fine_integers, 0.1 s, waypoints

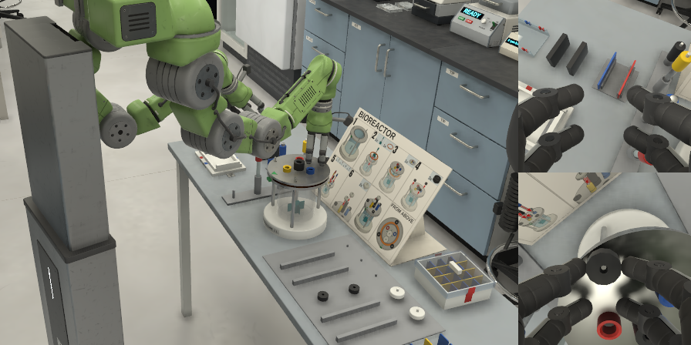R 591 -21 192, 0 0 -100, -70 -72 0, 25, tips 18 -21 147, 18 21 147, -18 17 147, -18 -18 147. L 535 225 247, 64 17 -75, 25 -97 0, 32, tips 18 24 147, 18 -24 147, -18 -25 147, -18 24 147. Base. Camera -481 -1223 1033, 51 71 -49, 82 -57 3
59057,-2077,19222,-29096,11820,85,2548,1818,-2089,14731,1842,2059,14654,-1842,1681,14690,-1842,-1846,14696,53507,22508,24706,-28341,-3598,-10645,3224,1843,2423,14675,1842,-2401,14658,-1842,-2461,14657,-1842,2416,14672,0,0,0

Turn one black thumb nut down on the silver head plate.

59385,-1826,19165,-27685,14815,80,849,1818,-1450,14491,1842,1149,14392,-1842,932,14391,-1842,-1316,14443,53448,22457,24710,-28407,-3506,-10651,3231,1843,2422,14680,1842,-2418,14731,-1842,-2473,14564,-1842,2406,14677,19,23,-4
